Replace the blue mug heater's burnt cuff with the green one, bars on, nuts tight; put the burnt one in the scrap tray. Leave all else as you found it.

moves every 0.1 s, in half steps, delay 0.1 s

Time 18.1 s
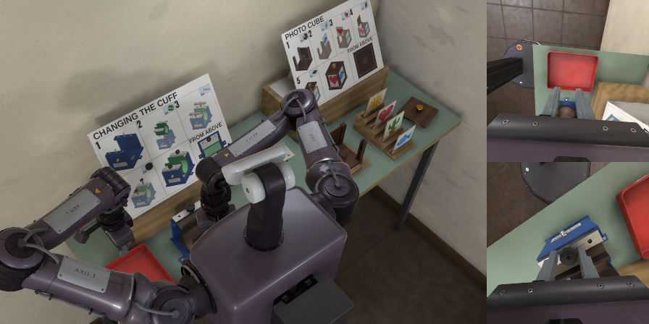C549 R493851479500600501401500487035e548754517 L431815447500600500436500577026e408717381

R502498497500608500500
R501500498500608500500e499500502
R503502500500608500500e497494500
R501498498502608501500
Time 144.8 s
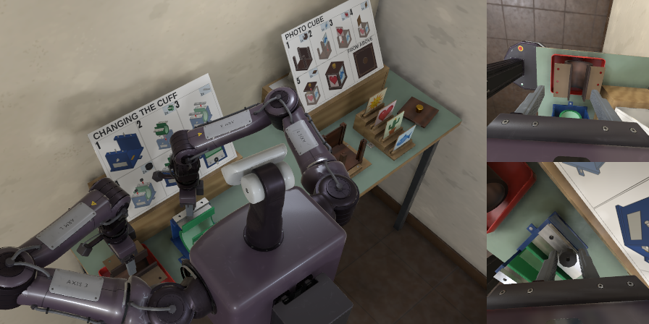C549 R471851505500600500486500599036e537749514 L433821441500600500436500577080e403729378

R503496500500394500500
R504498498500396500500e490472493
R504500498499396502500
R503498500499396502500
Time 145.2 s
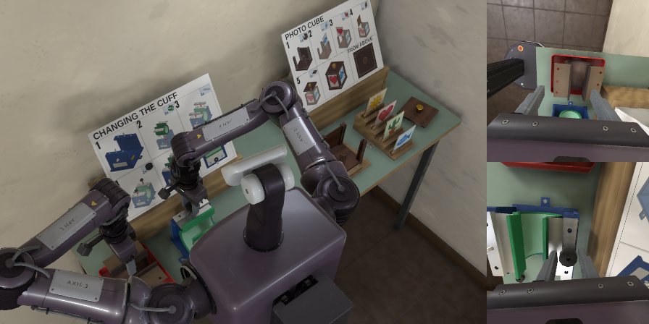C549 R471851505500600500425500566036e535743512 L433821441500600500436500577080e403729378

R503498500502396501500e492486494
R501498498502396501500
R501498498500394500500e494500498
R503498500500396500500e500512503
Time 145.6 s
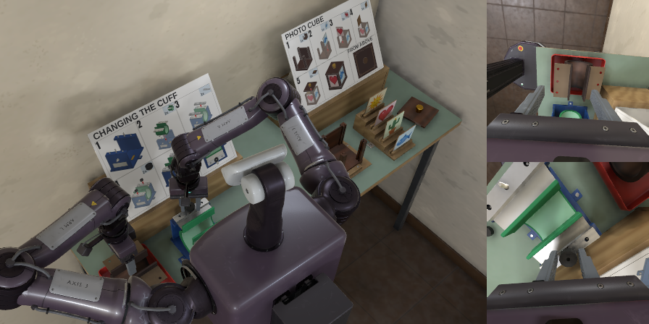C549 R471851505500600500402500481036e533738511 L433821441500600500436500577080e403729378

R504500501500396500500e497508500
R503498500500394500500e498500499
R501498498500396500500e500500500
R501498498500396500500e498498499
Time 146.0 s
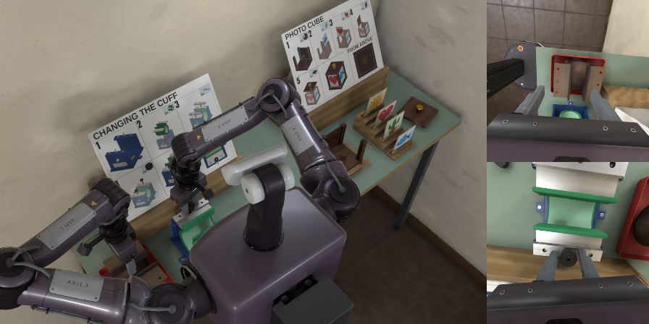C549 R471851505500600500446500416036e533739511 L433821442500600500436500577080e403729378

R503498500500396500500e496502499
R503498500500396500500e500498500
R503498500499394502500e498500499
R503498500499394502500e500500500
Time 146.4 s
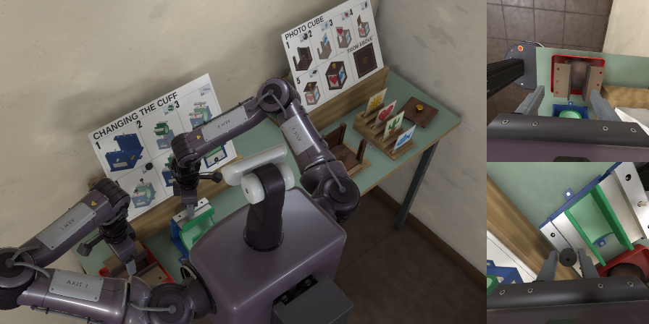C549 R471850505500600500523500403036e533739511 L433821441500600500436500577080e403729378

R503498500500396500500e496504499
R504498498500396500500e497506500
R502500497500394500500
R501498498502396501500
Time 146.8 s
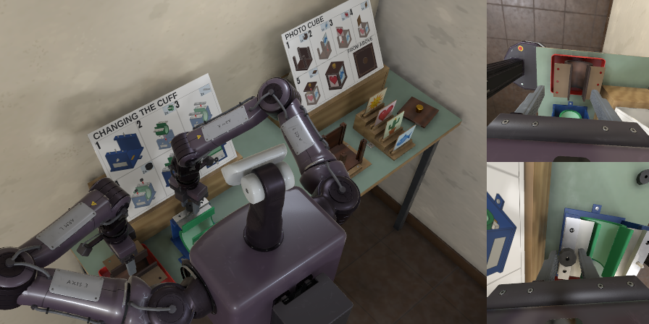C549 R471850505500600500586500449036e533739511 L433821441500600500436500577080e403729378

R503498500502402501486
R503498500500440500500
hold
R502498501500498500500
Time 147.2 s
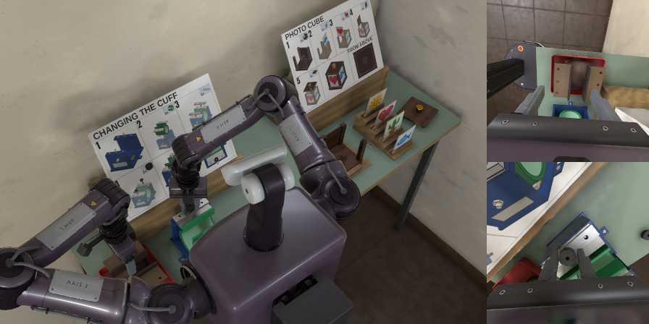C549 R471850505500600500600500503031e531734509 L433821441500600500436500577080e403729378

R503498500500506500500
R503498500500544500500
R503500500500586500492
R503500500500602500500
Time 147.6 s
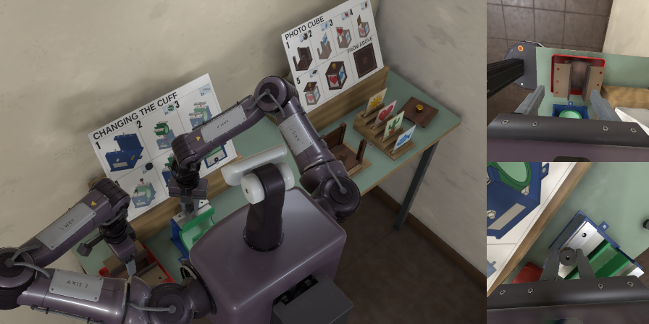C549 R471850505500600500598500481028e531735509 L433821441500600500436500577080e403729378

R504500501500604500500
R504500501500606500500
R504500501500606500500
R504500501500604500500
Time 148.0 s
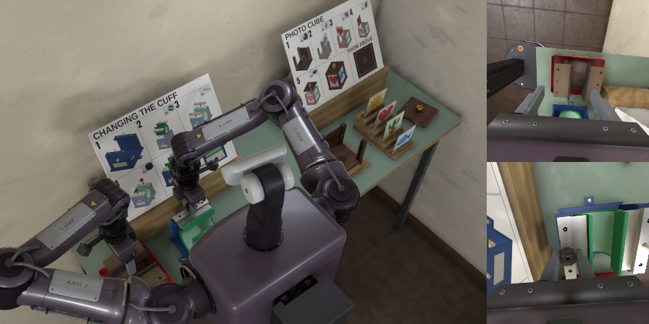C549 R471850505500600500554500416028e535742512 L433821441500600500436500577080e403729378

R504500501500604500500
R506500499500606500500
R504500498500604500500e505526504
R504500498500604500500
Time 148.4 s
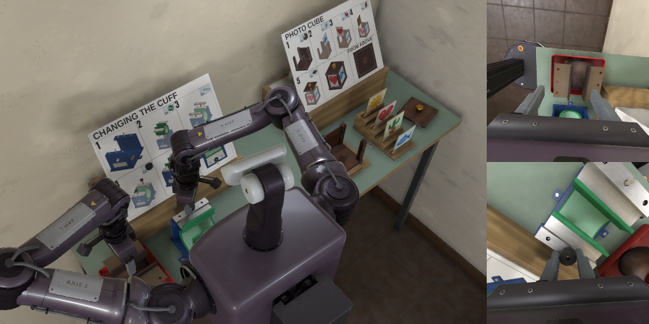C549 R471850505500600500476500403028e537749514 L433821441500600500436500577080e403729378

R504500498500604500500
R504500498500604500500e502518501 Le499502504
R504500498500606500500e496502499
R504500498500604500500e496502499
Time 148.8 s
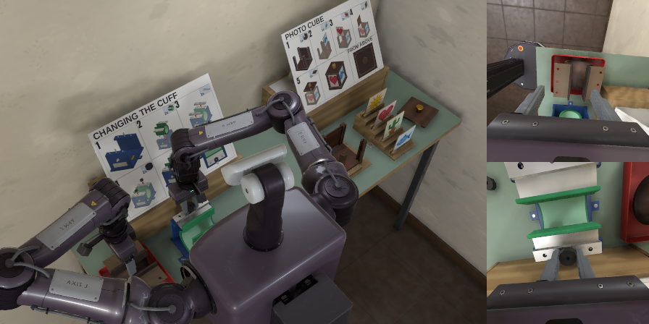C549 R471850505500600500413500450028e539753515 L433821441500600500436500577080e403729378

R504500498500604500500e496502499
R504500498500604500500e496502499
R504500498500604500500e497498498
R504500498500606500500e496502499
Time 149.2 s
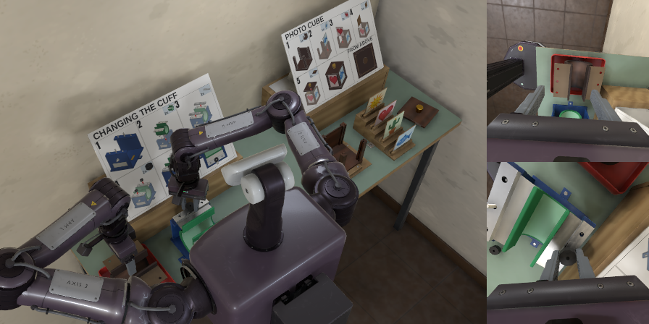C549 R471850505500600500404500528028e539753515 L433821441500600500436500577080e403729378

R502500497500604500500e497500498
R502500497500604500500e497504498
R501500498500604500500e496502499 Le501496506
R501500498500604500500
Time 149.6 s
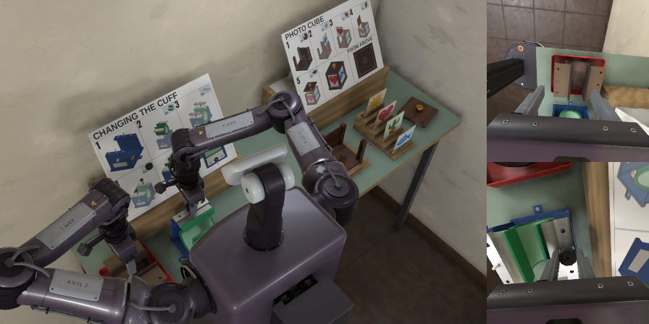C549 R471850505500600500445500583028e539753515 L433821441500600500436500577080e403729378

R501500498500606500500e496504499
R503500500500606500500e496498499
R503500500500604500500e496496499
R503500500500604500500
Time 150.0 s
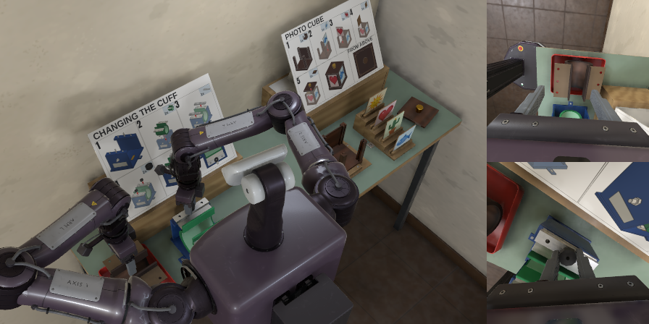C549 R471850505500600500532500595028e539754515 L433821441500600500436500577080e403729378

R503500500500598500510e500514500
R503500500500562500508
hold
hold
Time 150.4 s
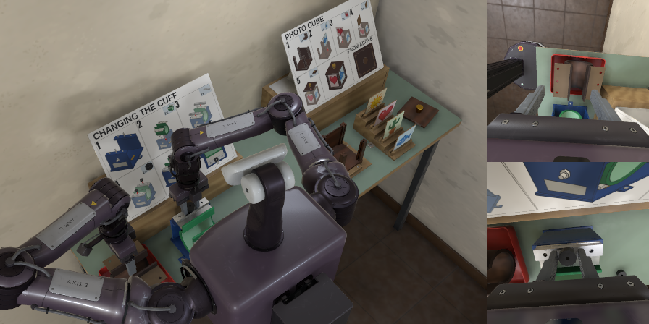C549 R471851505500600500577500563035e540755515 L433821441500600500436500577080e403728378

hold
hold
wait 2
R501498498500456500500
R501498498502412501500
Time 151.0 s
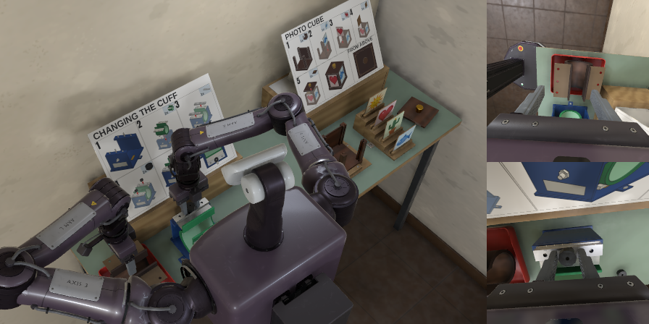C549 R471851505500600500578500563036e540755515 L433821441500600500436500577080e403728378

R503498500502396501500e488476493
R503500500500394500500
R501498498500396500500
R503498500500396500500e483472492
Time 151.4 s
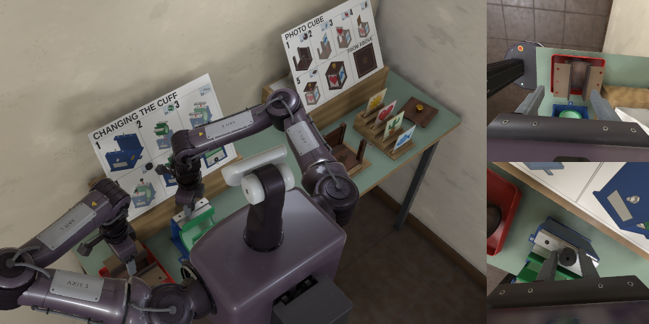C549 R471851505500600500515500599036e538750514 L433821441500600500436500577080e403729378

R503498500500396500500
R503498500500396500500
R504500498500396500500
R503498500502394501500e484470488
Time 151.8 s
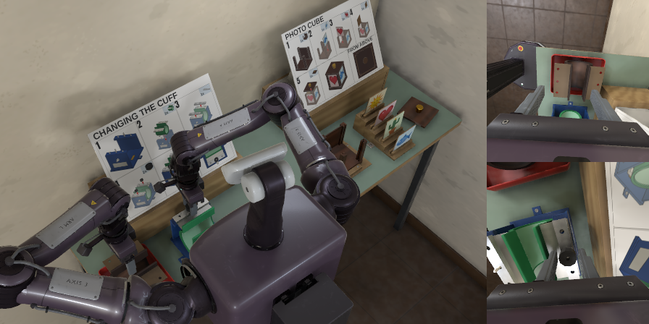C549 R471851505500600500440500580036e536745513 L433821441500600500436500577080e403728378

R503498500502394501500
R503498500500396500500e490488493
R502498497500396500500
R503498500500396500500e494502498
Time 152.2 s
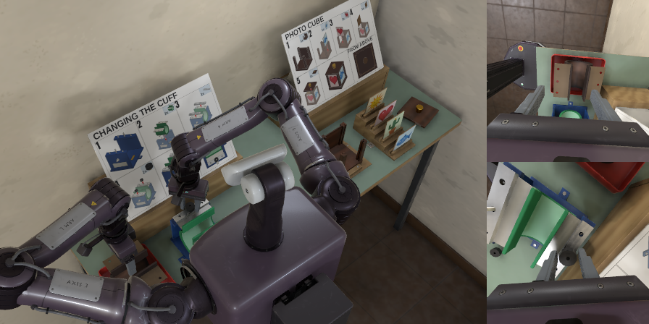C549 R471851505500600500401500511036e533739511 L433821441500600500436500577080e403729378

R503498500500396500500e499508502
R503502500500396500500e497508500
R503500500499396502500e502502501
R503498500499394502500e502502501
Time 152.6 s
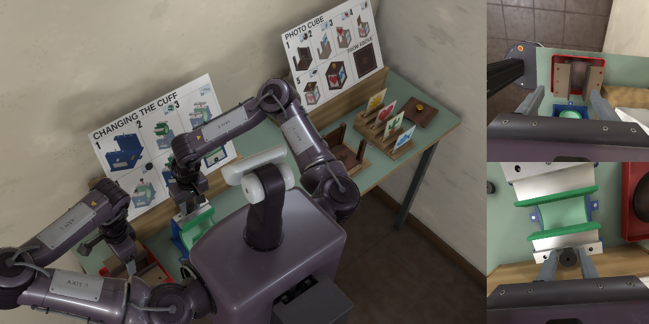C549 R471851505500600500423500436036e533739511 L433821441500600500436500577080e403729378

R503498500500394500500e494502498
R501498498500396500500e496504499
R501498498500396500500e494504498
R503498500502396501500e498500499
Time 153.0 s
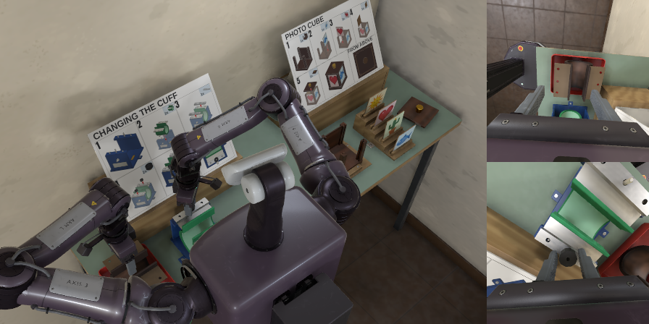C549 R471851505500600500494500400036e533739511 L433821441500600500436500577080e403728378

R503498500502396501500e500500500
R503498500500396500500e492502497
R503500500500396500500e494504498
R503500500500394500500
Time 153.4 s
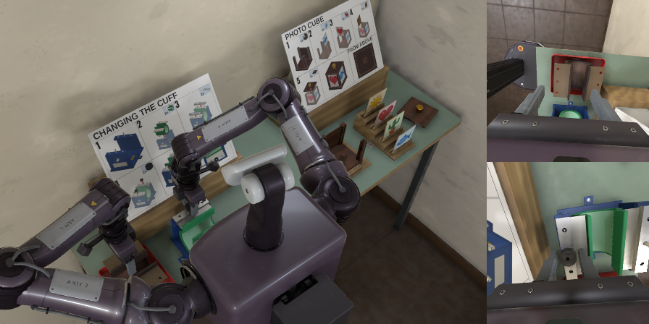C549 R471850505500600500567500426036e533738511 L433821441500600500436500577080e403729378

R504498498500394500500
R502498497500404500486
R501498498500442500500
R503498500500480500500
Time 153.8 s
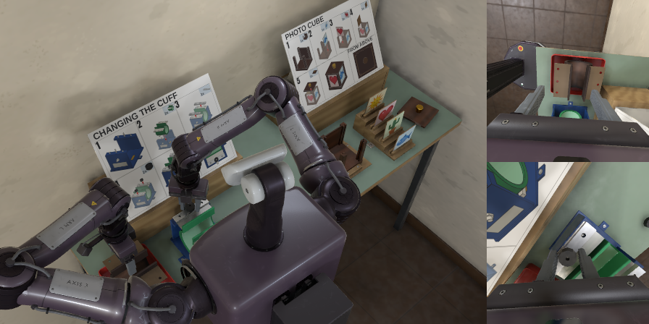C549 R471851505500600500600500496036e531735509 L433821441500600500436500577080e403729378

hold
R504500501500508500500
R503500500500546500500
R503500500500586500500
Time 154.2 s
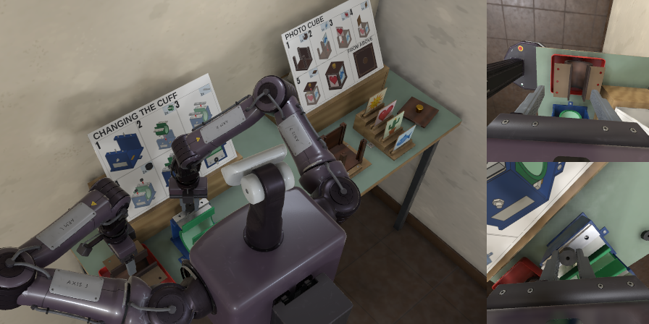C549 R471850505500600500600500502028e531734508 L433821441500600500436500577080e403729378

R503500500500602500492
R504500501500604500500
R504500501500604500500
R504500501500604500500
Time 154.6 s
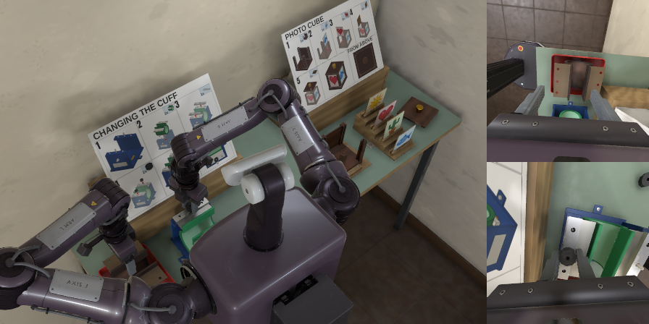C549 R471850505500600500577500436028e534740511 L433821441500600500436500577080e403729378

R504500501500606500500
R504500501500606500500
R504500498500604500500
R504500498500604500500
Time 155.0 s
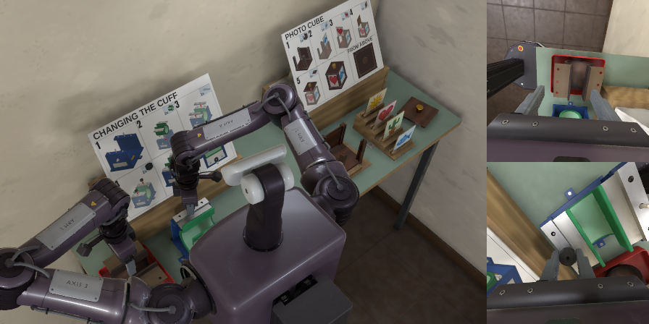C549 R471851505500600500506500400028e537747514 L433821441500600500436500577080e403729378

R504500498500606500500
R504500498500606500500e503524502
R504500498500604500500e499516502
R504500498500604500500e498504499
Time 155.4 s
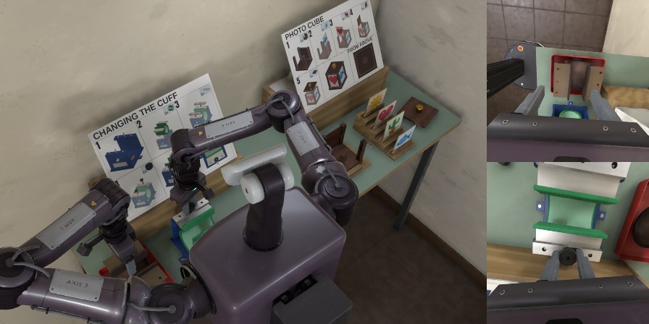C549 R471851505500600500432500427028e539753515 L433821442500600500436500577080e403729378

R504500498500604500500e496502499
R504500498500604500500e496500499
R504500498500604500500e496502499
R504500498500604500500e496500499
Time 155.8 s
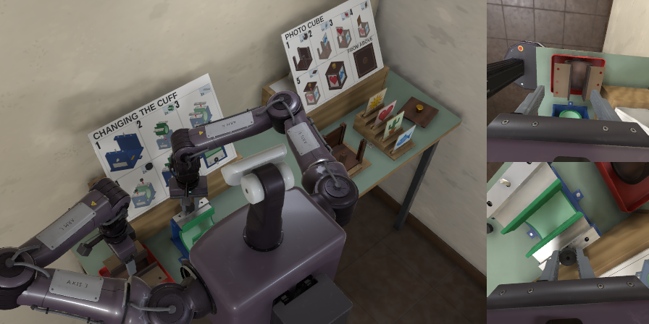C549 R471851505500600500400500498028e539753515 L433821441500600500436500577080e403729378

R504500498500606500500e498504499
R504500498500606500500e496500499
R502500497500604500500e496502499 Le501500506
R501500498500604500500e494500498
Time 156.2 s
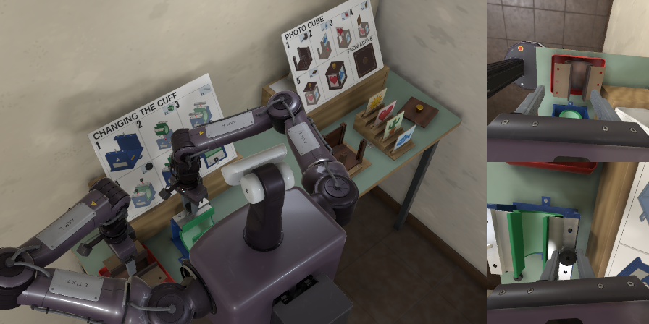C549 R471851505500600500429500571028e539753515 L433821441500600500436500577080e403728378

R501500498500606500500
R501500498500604500500e496506499
R503500500500604500500e496502499
R503500500500606500500e496498499
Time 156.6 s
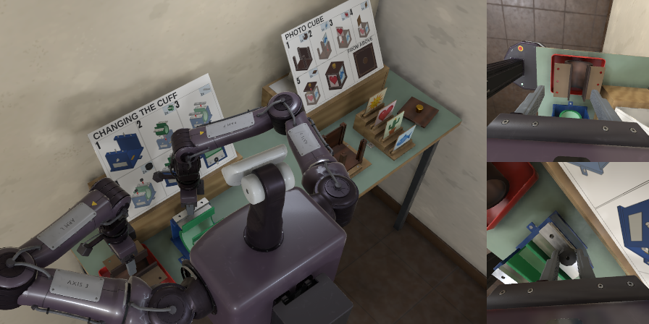C549 R471851505500600500492500600028e539754515 L433821441500600500436500577080e403729378

R503500500500606500500e496500499
R503500500500596500510
R503500500500560500508
R503500500500522500500
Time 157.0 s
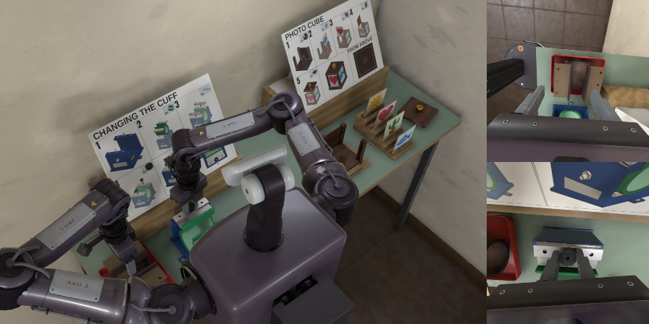C549 R471851505500600500572500570028e540755515 L433821441500600500436500577080e403729378

hold
hold
hold
hold
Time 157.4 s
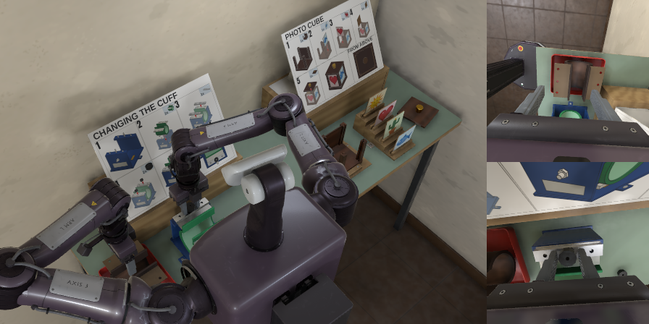C549 R471851505500600500578500562036e540756515 L433821441500600500436500577080e403729378

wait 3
R503500500500454500500
R503500500500406500500
R501498498500392500500e487472498
R501498498500392500500
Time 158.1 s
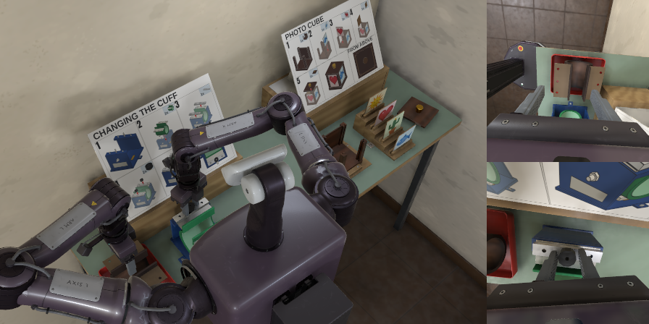C549 R471851505500600500552500585036e539754515 L433821441500600500436500577080e403729378

R501498498502390501500
R503498500500392500500e489470494
R503498500500392500500
R501498498500392500500
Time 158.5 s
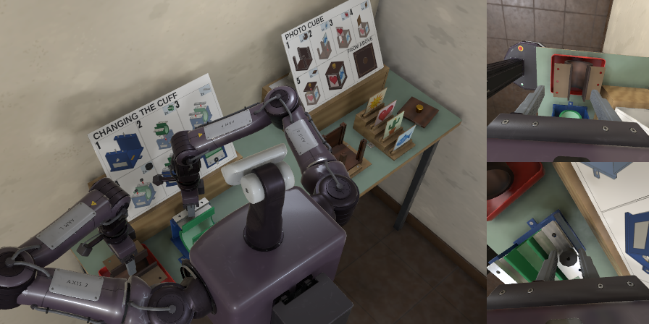C549 R471851505500600500481500598036e537747514 L433821441500600500436500577080e403729378

R504498498500392500500e483472490
R503498500500392500500
R503498500502390501500
R503500500500392500500e492488494
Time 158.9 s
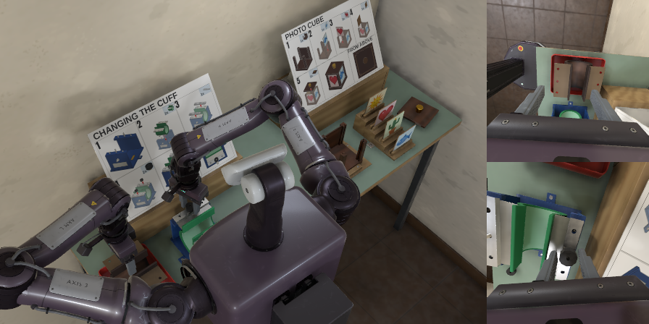C549 R471851505500600500410500543036e534741512 L433821441500600500436500577080e403728378

R503498500500392500500e498498499
R503498500499392502500e500500500
R503498500499392502500e496506499
R503500500500390500500e497506500
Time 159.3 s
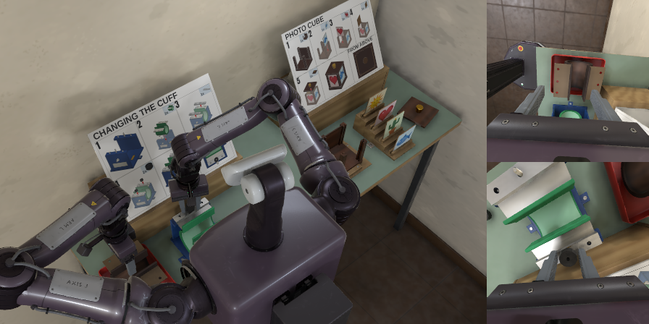C549 R471851505500600500408500462036e533739511 L433821441500600500436500577080e403729378

R503500500502390501500e494504498
R501498498502392501500e500502500
R501498498500392500500e496506499
R503498500500392500500e492500497
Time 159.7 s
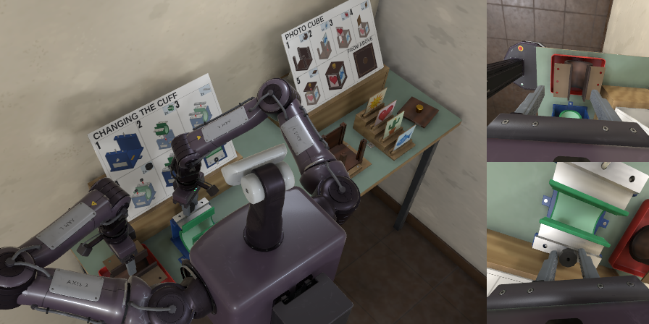C549 R471851505500600500467500406036e533739511 L433821441500600500436500577080e403729378

R503498500500392500500e498498499
R503498500500390500500e502504501
R503500500500392500500e496504499
R503500500500400500486e497506500
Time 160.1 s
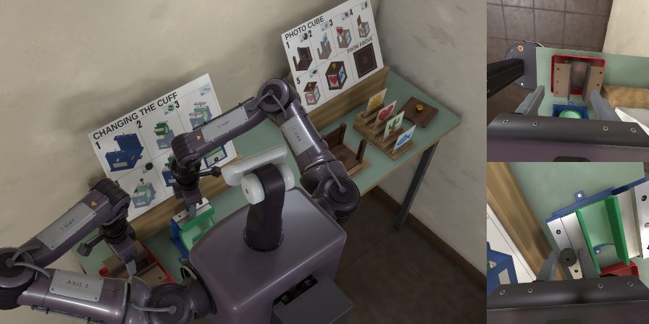C549 R471851505500600500548500412036e533739511 L433821441500600500436500577080e403729378

R502498497500438500500
R503498500500480500500
R503498500
R503500500500506500500
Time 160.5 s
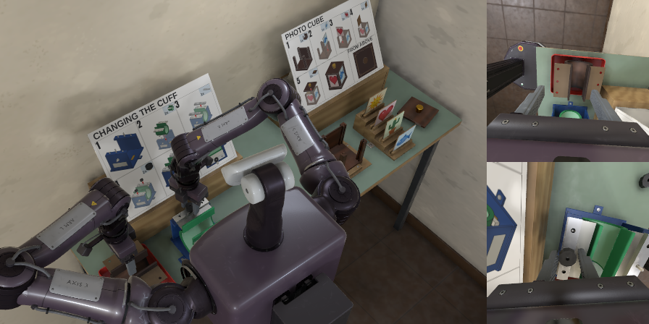C549 R471851505500600500583500445028e533739511 L433821441500600500436500577080e403729378

R503500500500546500500
R503500500500588500492
R503500500500606500500
R503500500499608502500
